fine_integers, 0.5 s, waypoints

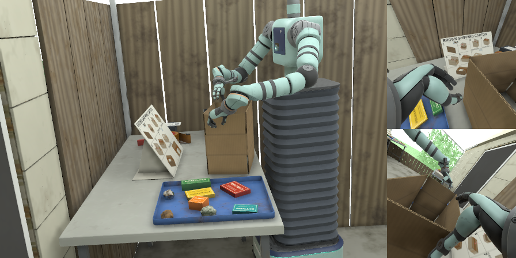R 397 105 284, -2 42 -91, 44 82 37, 81, tips 13 -28 93, 18 106 93, 3 106 94. L 462 398 254, -16 -62 -77, -99 16 7, 20, tips 13 -21 104, 18 -55 105, 3 -53 105. Base. Camera 695 2001 660, -8 -96 -25, -99 10 -8
39654,10474,28413,-6600,-28827,-6345,8060,1264,-2772,9290,1778,10607,9331,317,10645,9411,46222,39835,25407,16614,-18926,5221,1997,1253,-2130,10417,1753,-5499,10504,325,-5275,10516,0,0,0

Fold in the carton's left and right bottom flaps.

38192,11612,25920,-4770,-30930,-6613,8060,1262,-2789,9287,1774,10623,9321,319,10661,9404,46659,36359,24047,15186,-20576,5195,577,1262,-2826,10422,1752,-4754,10511,325,-4338,10527,19,-10,6
